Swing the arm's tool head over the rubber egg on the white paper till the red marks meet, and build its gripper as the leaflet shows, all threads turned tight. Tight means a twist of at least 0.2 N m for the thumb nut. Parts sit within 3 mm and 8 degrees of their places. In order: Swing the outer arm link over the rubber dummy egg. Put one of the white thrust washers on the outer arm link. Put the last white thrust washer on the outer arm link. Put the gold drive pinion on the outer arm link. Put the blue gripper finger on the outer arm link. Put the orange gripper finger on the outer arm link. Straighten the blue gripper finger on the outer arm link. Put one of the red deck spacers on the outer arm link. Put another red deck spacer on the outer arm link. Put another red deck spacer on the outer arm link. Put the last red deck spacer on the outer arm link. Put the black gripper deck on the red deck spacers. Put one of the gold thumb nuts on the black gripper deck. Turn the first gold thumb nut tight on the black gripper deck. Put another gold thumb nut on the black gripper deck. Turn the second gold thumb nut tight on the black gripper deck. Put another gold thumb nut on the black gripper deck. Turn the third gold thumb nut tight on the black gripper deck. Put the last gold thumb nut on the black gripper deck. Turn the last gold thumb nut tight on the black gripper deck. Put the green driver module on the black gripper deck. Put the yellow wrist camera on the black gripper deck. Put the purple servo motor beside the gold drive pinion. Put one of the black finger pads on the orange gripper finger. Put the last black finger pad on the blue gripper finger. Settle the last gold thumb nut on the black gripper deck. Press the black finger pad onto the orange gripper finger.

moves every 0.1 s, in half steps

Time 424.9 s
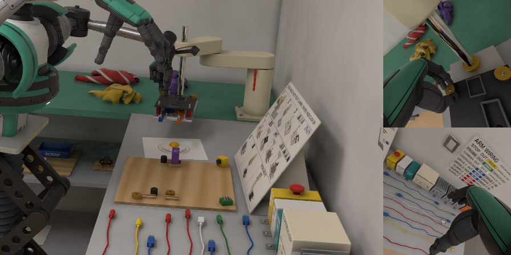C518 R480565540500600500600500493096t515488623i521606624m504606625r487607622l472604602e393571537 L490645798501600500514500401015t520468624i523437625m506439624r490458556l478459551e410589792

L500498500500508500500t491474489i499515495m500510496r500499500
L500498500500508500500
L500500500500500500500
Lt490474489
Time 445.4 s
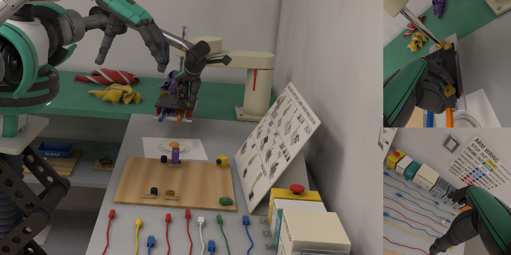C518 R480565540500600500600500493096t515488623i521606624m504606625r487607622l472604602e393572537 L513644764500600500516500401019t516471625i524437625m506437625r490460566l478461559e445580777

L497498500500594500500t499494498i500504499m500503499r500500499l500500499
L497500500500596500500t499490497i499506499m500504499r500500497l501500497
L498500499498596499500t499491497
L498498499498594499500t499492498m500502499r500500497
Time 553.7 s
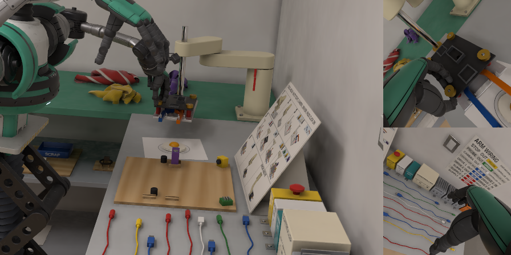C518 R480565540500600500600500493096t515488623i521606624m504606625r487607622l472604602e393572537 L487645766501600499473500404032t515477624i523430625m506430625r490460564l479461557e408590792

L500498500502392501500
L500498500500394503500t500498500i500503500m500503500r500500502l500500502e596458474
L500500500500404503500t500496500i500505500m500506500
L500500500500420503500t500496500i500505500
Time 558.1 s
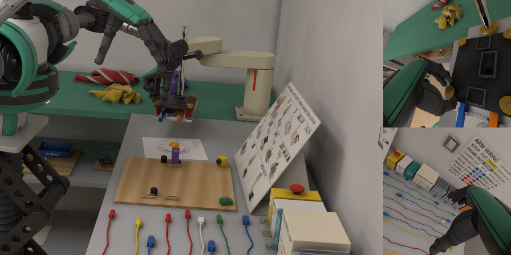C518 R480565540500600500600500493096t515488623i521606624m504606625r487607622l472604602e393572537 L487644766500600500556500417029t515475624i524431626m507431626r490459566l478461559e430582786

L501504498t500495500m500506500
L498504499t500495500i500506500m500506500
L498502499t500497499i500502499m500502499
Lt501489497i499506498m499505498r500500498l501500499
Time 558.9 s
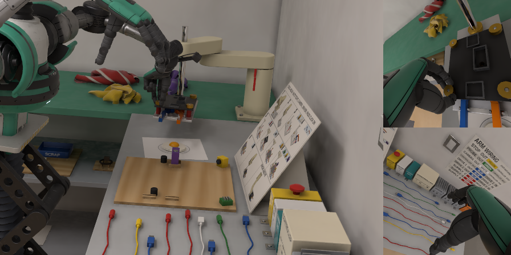C518 R480565540500600500600500493096t515488623i521606624m504606625r487607622l472604602e393572537 L487645766500600500533500406016t516469624i523438624m506437625r490460562l479461556e428583787

L499498502500584500500l501499498
L500500500500590500500t500486495i499507498r500500497l500499498
L500498500500590500500t500484495l500500498e412538520
L500498500500590500500m500508498r500499497l500500498
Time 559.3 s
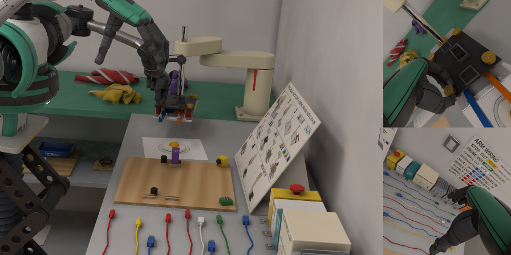C518 R480565540500600500600500493096t515488623i521606624m504606625r487607622l472604602e393572537 L487645766499600500469500405016t516469624i523438624m506437625r490460559l479460554e413588792

L500498500500590500500l500500498e397548506
L500498500498592499500t499485495l500499498
L500498500500592497500t499485496m500507497r499499498e398542489
L499498502500590497500t499487496i500506499m500506497l500499499
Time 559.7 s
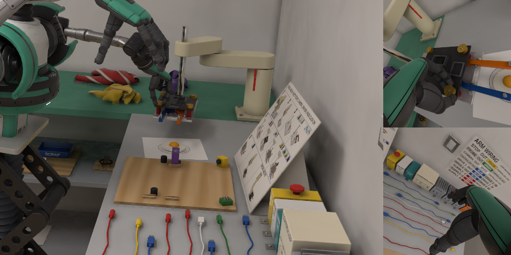C518 R480564540500600500600500493096t515488623i521606624m504606625r487607622l472604602e393572537 L487645766499600501417500444016t516469624i523438625m507437625r490458557l479459551e393597792

L500498500498588499500t499488496i500505499r499499499l500499499e426524484
L502498501498580499500t499489497m499506498r500499499
L502498501498566499500t499492498i499503499m499504498e471512491
L502498501498540499500t500497500i500501500m500501500
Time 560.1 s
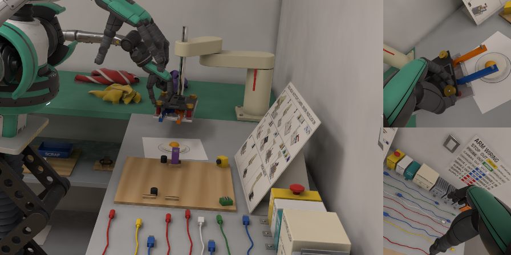C518 R480565540500600500600500493096t515488623i521606624m504606625r487607622l472604602e393572537 L487645766500600501400500494017t516470624i524438625m506437625r490457556l478458551e382600789

L502498501498518499500t501500500i500499500m501499500r500501500
L502496501498504499500t500501500i500498500m501498500
L500496500498492499500t500501499i500497500m500497500
L500496500500466500500t499501499i500497500m500497500
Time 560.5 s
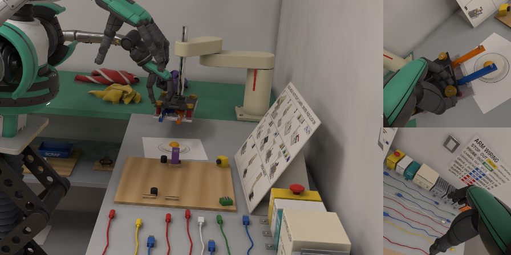C518 R480565540500600500600500493096t515488623i521606624m504606625r487607622l472604602e393572537 L487645766500600500400501493022t516472624i524436625m507435625r490458556l478458551e381600789

L500500500499436502500t499505500i500494500m500494500r500500502l500501501e522492508
L501500498499412502500m500495500r500499504l500501503
L501500498500400500500i500496500r500501505l500501503e575478517
L500500500503394500500r500501503l501502506
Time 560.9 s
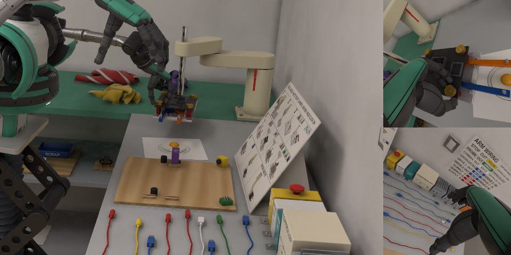C518 R480565540500600500600500493096t515488623i521606624m504606625r487607622l472604602e393572537 L487645766500600499424500435032t515477624i524431625m507430625r490459560l478459554e390597791

L502498501503392500500i500499500r500503504l500501504
L500500500502390501500r500502503l500500503
L500500500502390501500r500501503l500500502
L500500500502392501500
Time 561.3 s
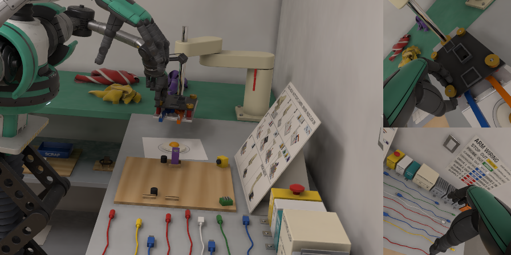C518 R480565540500600500600500493096t515488623i521606624m504606625r487607622l472604602e393572537 L487645766501600500493500400033t515477624i524430625m507429625r490461564l478460558e414588792

L500500500500394503500t500497500i500502500m500503500r500499503l501501502e596464474
L500498500500404503500t500494500i500504500m500505500r500499502
L500498500502420501500m500505500
L500502500500452503500t500495500i500504500m500505500
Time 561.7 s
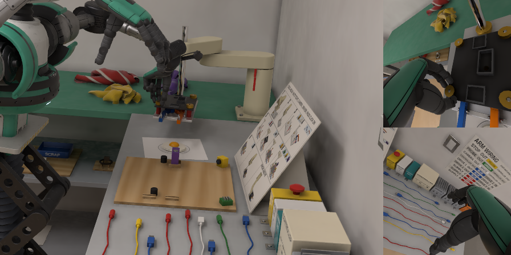C518 R480565540500600500600500493096t515488623i521606624m504606625r487607622l472604602e393572537 L487645766501600501554500416024t515472625i524433625m507434625r490460566l479461559e429582787

L500502500499482502500t500496500i500504500m500504500
Lt500500499i500502500m499500500
L497502500500506500500t501493498m499503499r500500499
L499502502500528500500t501485495i499504498m499506497r500500497l500500498
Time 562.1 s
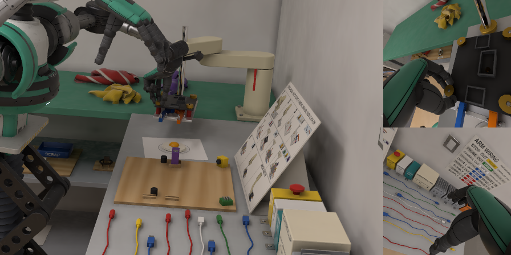C518 R480565540500600500600500493096t515488623i521606624m504606625r487607622l472604602e393572537 L487645766500600500554500416019t515471624i524436625m506437625r490460566l479461559e431582786

L499500502500552500500t502478493i498508497m500510496l501500497
L499500502500572500500t502479493i498509497m500509496r500500497
L500498500500584500500t501478492i499510497m500510496r500500497l501499497
L500498500500590500500r500500497
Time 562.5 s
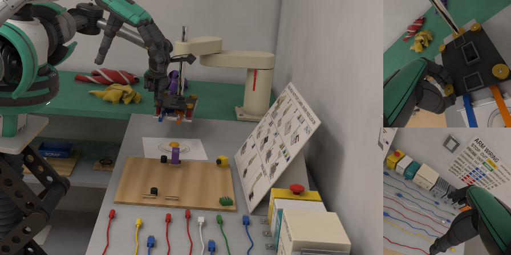C518 R480565540500600500600500493096t515488623i521606624m504606625r487607622l472604602e393572537 L487645766500600500502500400016t516468623i524437624m506438624r490460562l479461556e422585790

L500498500500590500500t500479493r500500497l500500498
L502498501500590500500t500481494i498508498m500509497r500500497l500500498e402538513
L502498501498590499500t500482494m500508497l500500498
L500498500498590499500t500483494i499506498m500507497r500499498l500499498e393550498
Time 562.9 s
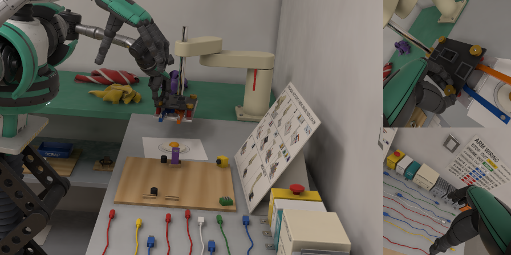C518 R480565540500600500600500493096t515488623i521606624m504606625r487607622l472604602e393572537 L487645766499600500440499420016t516469624i523437625m506438625r491460559l479460553e403592793

L500498500501590498500t499485495m500506497l500499498
L500498500500590497500t499487496i499505499m500505498r500499499
L502498501498590499500i499505499r499499499l500499499e428526483
L502498501498580499500
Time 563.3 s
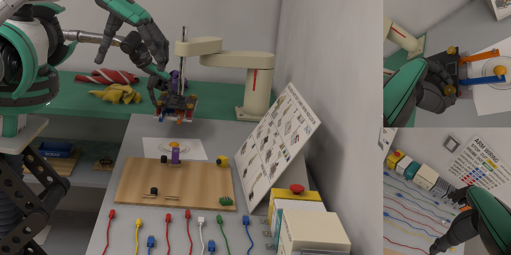C518 R480564540500600500600500493096t515488623i521606624m504606625r487607622l472604602e393572537 L487645766499600501404500472017t517469624i523436625m506438625r490459557l478459551e385599790

L502498501498566499500t499491498i500504499m500504499r500499499
L502498501498542499500t499497499i500501499m500501499r501500500
L502498501498518499500t500501500i500499500m500499500l500501500
L501496498i500498500m500498500r500501501
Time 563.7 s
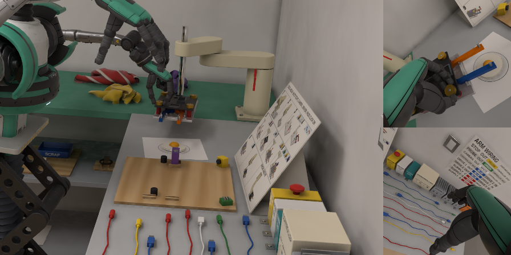C518 R480565540500600500600500493096t515488623i521606624m504606625r487607622l472604602e393572537 L487645766500600501400500498019t517471624i524435625m506437625r491459557l478459551e381600789

L501496498499492502500t499501500i500498500m500497500e504504501
L501496498499466502500t500502500i500497500m500497500e511508502
L500498500500436500500t500505500i500495500m500494500r500500501l501500501
L500500500500414500500t499506500i500496500r500500504l500500503
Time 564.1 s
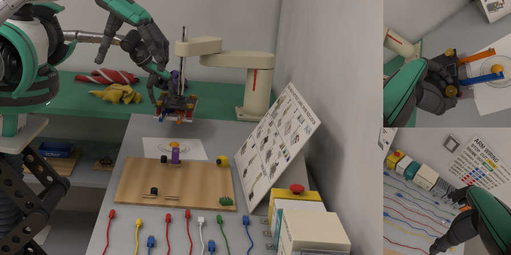C518 R480564540500600500600500493096t515488623i521606624m504606625r487607622l472604602e393572537 L487644766500600500406500467027t516474624i524431625m506432625r491460558l478460552e383600789

L498502499500400500500t499504500r500501504l500501503e575474517
L501500498500392500500m501498500r499500506l500501506
L503500500500390500500l501501504
L502500501502392501500r500499503l501500504
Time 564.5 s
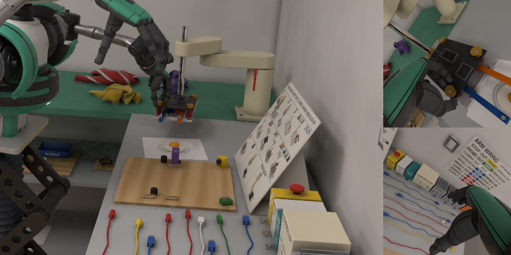C518 R480565540500600500600500493096t515488623i521606624m504606625r487607622l472604602e393572537 L487645766501600499456499410032t515477624i524430625m506429625r490460564l479461558e402593793

L499500502503392503500r500500502
L499500502503392503500
L500500500502394501500l500500501e596462474
L500500500500404503500
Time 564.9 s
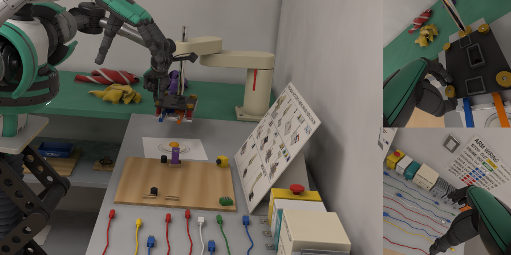C518 R480565540500600500600500493096t515488623i521606624m504606625r487607622l472604602e393572537 L487644766501600500530500405033t515477624i524430625m507429625r490460566l479461559e424584789

L500498500500420503500
L498500499500452503500
hold
hold
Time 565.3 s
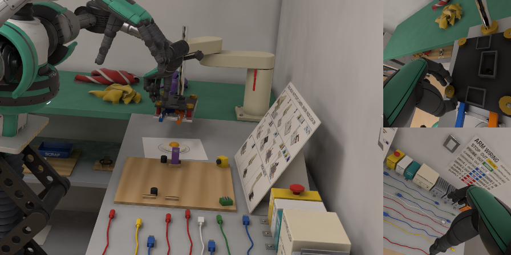C518 R480565540500600500600500493096t515488623i521606624m504606625r487607622l472604602e393572537 L487644766500600500557500418033t515477624i524430625m507429625r490460566l479461560e431582786

L499500502500500500500
hold
L500500500
hold
L498502499t500498500i500501500m500502500
Lt500492500i500507500m500508500
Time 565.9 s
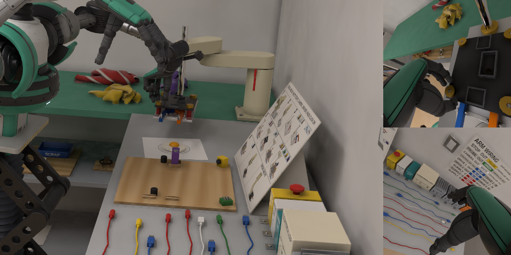C518 R480565540500600500600500493096t515488623i521606624m504606625r487607622l472604602e393572537 L487645766500600501557500418032t515477624i524430625m507430625r490460566l479461560e431582786

Lt500488500i500510500m500512500
L500500500i500511500
Lt500495499i499500500m500501499l500500499
Lt501484494i498503498m499505496r500500497l500500498
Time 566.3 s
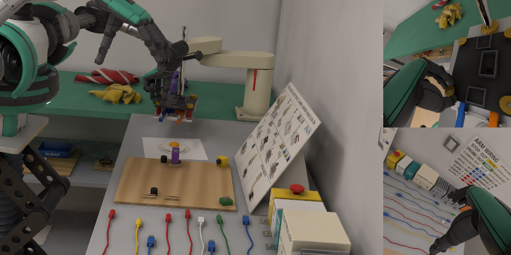C518 R480565540500600500600500493096t515488623i521606624m504606625r487607622l472604602e393572537 L487645766500600501557500418018t515471625i524438626m507437626r490460566l479461559e431582786

Lt503473489i498508496m499510494l501500497
Lt503473488i498511496m499512494r500500497
L500498500500502500500t503472489i498514496m499515494r500500497l501499497
L499498502500512500500t502473489r500500497
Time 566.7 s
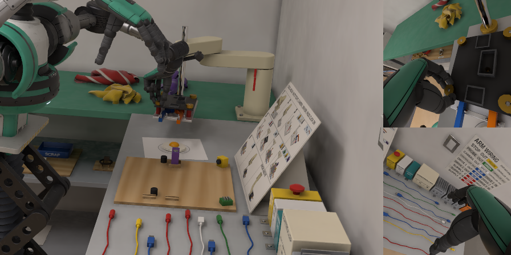C518 R480565540500600500600500493096t515488623i521606624m504606625r487607622l472604602e393572537 L487645766500600501556501417015t516467623i523437625m506437625r490460562l479461556e431582786

L499498502500524500500l500500498
L500498500500534500500i499513495r500499497l500500498
L500498500498540499500
L500498500498544499500t499480493i499509497m501510496r500499497l500499498
